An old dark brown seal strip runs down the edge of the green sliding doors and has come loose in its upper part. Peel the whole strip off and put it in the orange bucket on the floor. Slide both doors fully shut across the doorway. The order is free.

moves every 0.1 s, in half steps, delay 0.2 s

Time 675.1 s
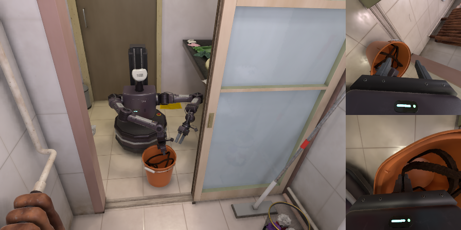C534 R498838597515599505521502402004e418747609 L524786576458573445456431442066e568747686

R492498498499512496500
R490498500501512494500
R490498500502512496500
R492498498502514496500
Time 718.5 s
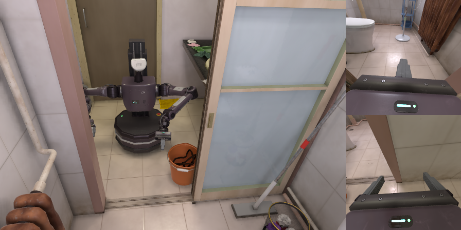C534 R354763560512557419401500485109e307736680 L496756526500535406400501500000e549708644

R499456503e499458498 L498456501e500460500
R500458500e501458497 L498458501e499460498
R502456499e501456497 L501458502e499458498
R501452502e501454497 L503456501e500456500
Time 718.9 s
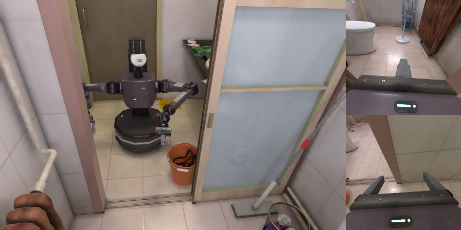C534 R353754560512557419401500486109e307727680 L496746526500535406400501500000e549699644

R501452502e501454497 L501454502e500456500
R501452502e501454497 L501452502e500456500
R501456502e499454498 L501454502e499456498
R501456502e499454498 L501454502e499456498
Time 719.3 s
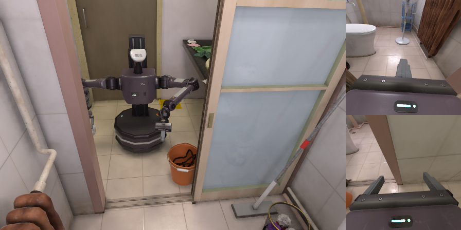C534 R353744560512557419401500486109e307717680 L496736526500535406400501500000e549689644

R501452502e501454497 L501454502e499456498
R501454502e501454497 L501456502e499456498
R501454502e501454497 L501456502e499456498
R500454500e501454497 L498454501e499456498
